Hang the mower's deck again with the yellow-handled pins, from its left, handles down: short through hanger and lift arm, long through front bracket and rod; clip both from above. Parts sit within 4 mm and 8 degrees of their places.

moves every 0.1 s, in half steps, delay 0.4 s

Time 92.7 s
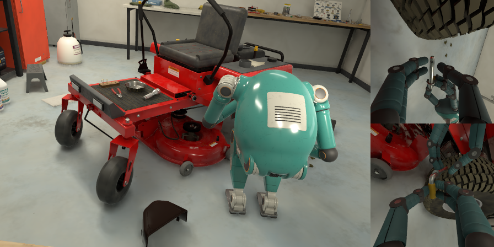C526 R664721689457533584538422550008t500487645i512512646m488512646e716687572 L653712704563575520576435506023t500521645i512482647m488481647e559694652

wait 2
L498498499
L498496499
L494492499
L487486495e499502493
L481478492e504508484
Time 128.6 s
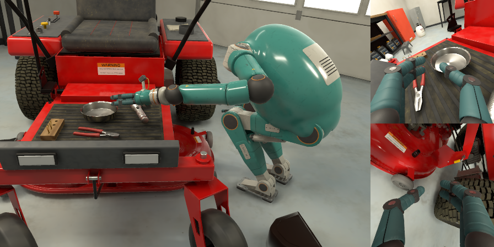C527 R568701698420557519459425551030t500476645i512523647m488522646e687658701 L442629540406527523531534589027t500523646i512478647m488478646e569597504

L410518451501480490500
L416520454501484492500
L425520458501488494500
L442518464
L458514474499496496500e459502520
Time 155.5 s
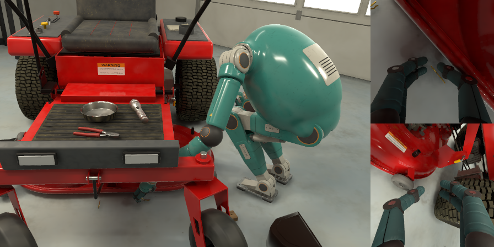C527 R568701698420557519459425551030t500476645i512523647m488522646e688658701 L462765565464590526562502578019t500518646i512483647m488482647e537662540

L500500500
Lt500501500
hold
hold
hold
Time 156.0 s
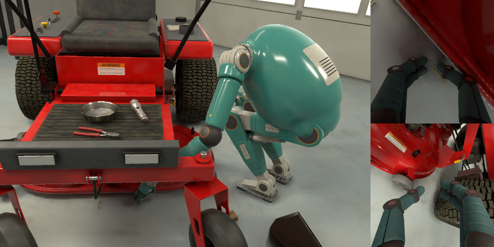C527 R568701698420557519459425551030t500476645i512523647m488522646e688658701 L462767565464590526562503578018t500518646i512483647m488483646e537663541

hold
L502500500
Lt500495500i500505500m500504500
L502500498i500506500m500505500
Lt500494500m500505500
Lt500494500i500506500m500505500
Lt500495500i500506500m500506500
Lt500495500i500506500m500506500
Lt500494500i500506500m500506500
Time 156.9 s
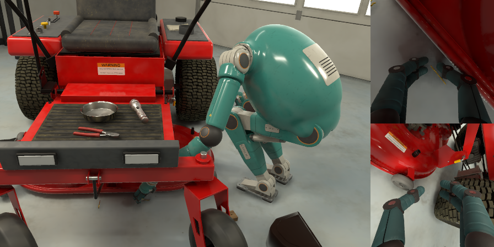C527 R568701698420557519459425551030t500476645i512523647m488522646e688658701 L463766565464590526562503578014t500516646i512486647m488485647e537662541

Lt500497500i500502500m500503500
Lt500496498i500504498m500504498
Lt500494497i500506497m500507497
Lt500495498i500505498m500505498
Lt500497499i500503499m500503499
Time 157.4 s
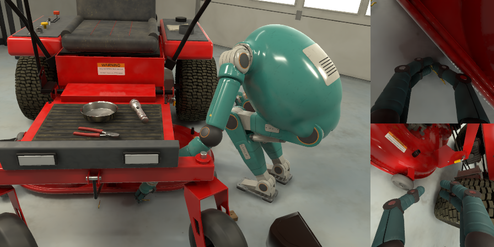C527 R568701698420557519459425551030t500476645i512523647m488522646e688658701 L463766565464590526562503578000t500508646i512494647m488491647e537662541

hold
hold
L502494498
L506488494
L509484487
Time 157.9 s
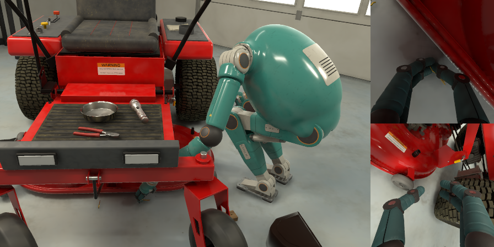C527 R568701698420557519459425551030t500476645i512523647m488522646e688658701 L463766565464590526562503578000t500506645i512497646m488494646e537662541

L511482485
L509488489
hold
hold
hold
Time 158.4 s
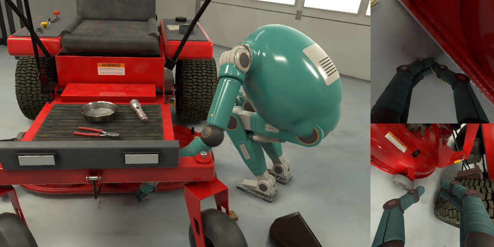C527 R568701698420557519459425551030t500476645i512523647m488522646e688658701 L464764564464590526562503578000t500506645i512497646m488494646e539661538

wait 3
L531492478500494500500
L561486458500486500500
L579488456500482500500
L584496470500482500500
L589502476500480500500
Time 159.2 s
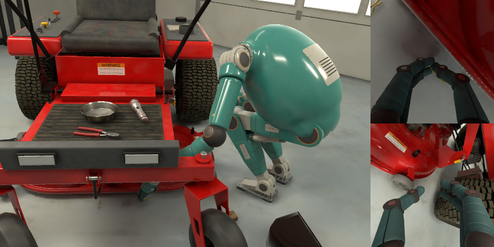C527 R568701698420557519459425551030t500476645i512523647m488522646e688658701 L465763562464590526562503578000t500506645i512497646m488494646e540660536

L589504482500480500500
L591506486500480500500
L585508488500480500500
L570508493500484500500
L550510501500488500500
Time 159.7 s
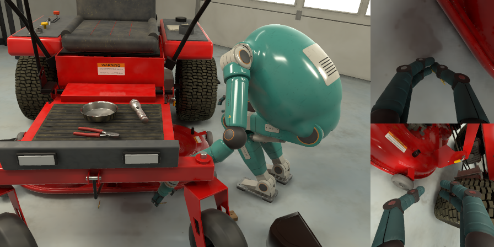C527 R568701698420557519459425551030t500476645i512523647m488522646e688658701 L485761553461590520549503587000t500506645i512497646m488494646e562657530

L532514504500492500500
L516516501500496500500
L506516502500498500500
L502512502t500498499i500501500m500502500
L500508500t500499500m500501500
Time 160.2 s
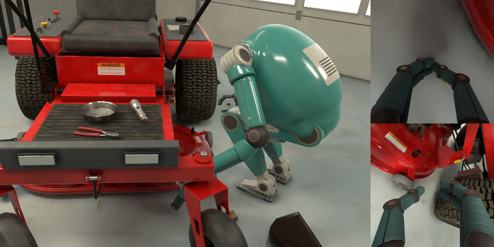C527 R568701698420557519459425551030t500476645i512523647m488522646e688658701 L506763550458590513534502594000t500506645i512497646m488494646e583658535

Lt500501500i500499500m500499500
Lt500502500i500498500m500498500
Lt500504500i500496500m500496500
Lt500505500i500495500m500495500
Lt500512500i500487500m500488500
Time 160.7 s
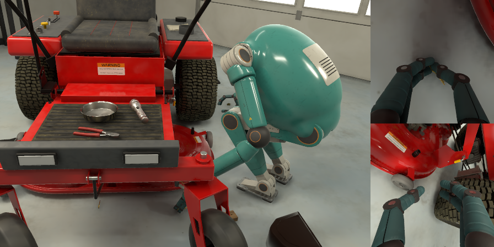C527 R568701698420557519459425551030t500476645i512523647m488522646e688658701 L508766551458590512532503595000t500506645i512496646m488493647e584659537

Lt500517500i500481500m500483500
Lt500515500m500486500
hold
hold
hold
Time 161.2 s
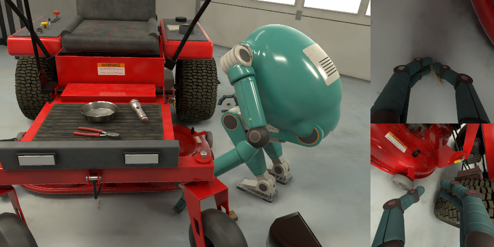C527 R568701698420557519459425551030t500476645i512523647m488522646e688658701 L508766551458590512532503595006t500512645i512491646m488488647e584659537

L500498500
L500492500
L500484500
L500476500
L500470500
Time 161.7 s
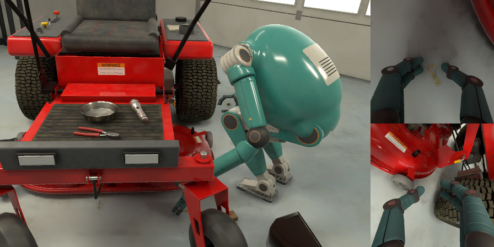C527 R568701698420557519459425551030t500476645i512523647m488522646e688658701 L508766551458590512532503595036t500527645i512474646m488474647e584659537

L502466500
L500464500
L500476500
hold
hold
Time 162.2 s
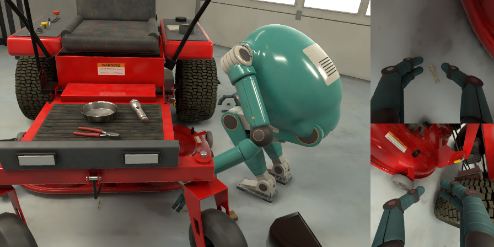C527 R568701698420557519459425551030t500476645i512523647m488522646e688658701 L508760551458590512532503595036t500527645i512474646m488474647e587657537

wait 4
Lt500502501i500497501m500498501
Lt500514504i500486504m500486503
Lt500529504i500472503m500469503
Lt500541500i500460500m500463500
Lt500536496i500464497m500465497
Li500476496m500477496
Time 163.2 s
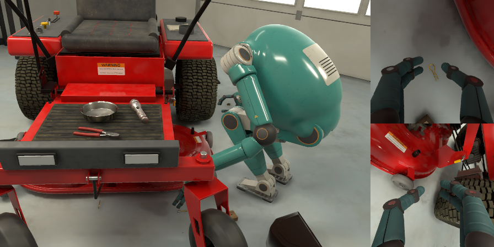C527 R568701698420557519459425551030t500476645i512523647m488522646e688658701 L508756551458590512532503595036t500527646i512474647m488474647e589655536

Lt500511497m500488497
Lt500504499
Lt500501500
L500504504498498496500t500492500i500506500m500506500
L499512512491496483500t500487500i500512500m500512500
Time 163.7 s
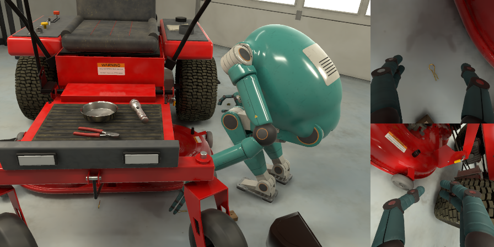C527 R568701698420557519459425551030t500476645i512523647m488522646e688658701 L508756551458590512532503595125t500572646i512430648m488430648e589655536

L499518518486494471500i500512500m500512500
L497514514486494467500t500491499i500511499m500511499
L497510508488496465500t500493500i500511500m500511500
L496506504493498462500t500494500i500511500m500511500
L496504500497498460500t500494500i500512500m500512500
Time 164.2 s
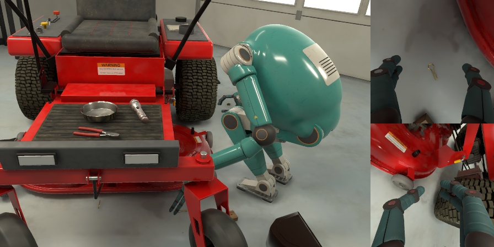C527 R568701698420557519459425551030t500476645i512523647m488522646e688658701 L508757552463592509531503595119t500569646i512432647m488432647e589658538

L494504496499498462500t500494500i500512498m500512498
L494508494499498462500t500493500i500512493m500512493
L493512490501500464500t500492500i500512487m500513487
L493512490504500470500t500491499i500512486m500512486
L495510490504500478500t500491495i500510490m500511490
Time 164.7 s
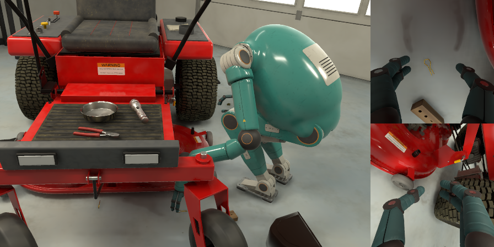C527 R568701698420557519459425551030t500476645i512523647m488522646e688658701 L508760554495600500529502596090t500557646i512450647m488449647e574664540

L495508492503500484500t500491491i500510495m500510495
L496506494503500490500t500490488i500509499m500509499
L498506494502500494500t500488488i500505500m500505500
Lt500490492i500504500m500503500
Lt500492496
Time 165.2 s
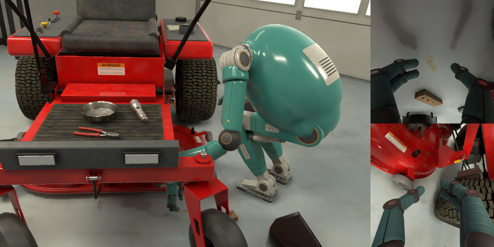C527 R568701698420557519459425551030t500476645i512523647m488522646e688658701 L507763551525597502528491596059t500545645i512469632m488469632e555667542

Lt500494499
L500500500t500495500
Lt500495500
Lt500495499i500502499m500502499
Lt500500499i500501500m500501500
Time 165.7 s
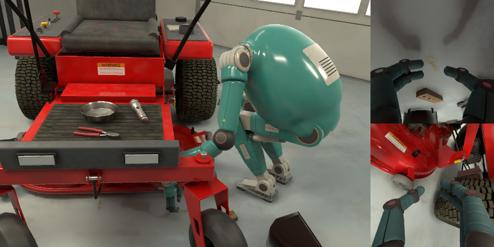C527 R568701698420557519459425551030t500476645i512523647m488522646e688658701 L507764550530595503527489596035t500529630i512477631m488477631e551667543

Lt500500499i500499500
Lt500501500i500499500
hold
L500502500500500502500t500500501
L500504500499500512500
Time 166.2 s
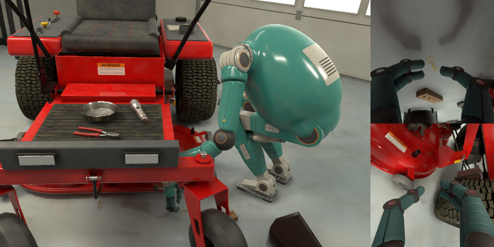C527 R568701698420557519459425551030t500476645i512523647m488522646e688658701 L507764550530595503527489596027t500523629i512479630m488478630e551667543

L502508500499500520500
L502508498498500522500
L502510498498500522500
L502510500498500522500
L502512500497500520500
L500514500499500518500
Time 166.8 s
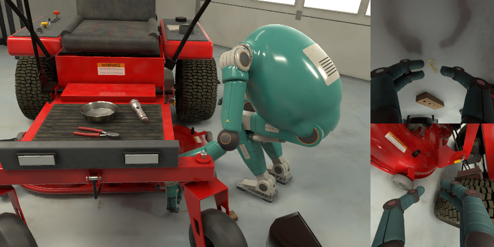C527 R568701698420557519459425551030t500476645i512523647m488522646e688658701 L507765550521598502528492596028t500523630i512478630m488478631e555667542

L502516500499500512500
L502512500498500506500
L500508502500500504500
L500504500
L500502500
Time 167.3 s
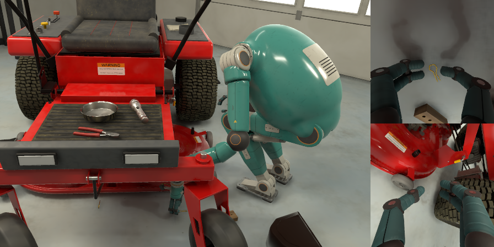C527 R568701698420557519459425551030t500476645i512523647m488522646e688658701 L507769550502600500529499596028t500523630i512478630m488478631e565667542

hold
hold
hold
hold
hold
L500502500
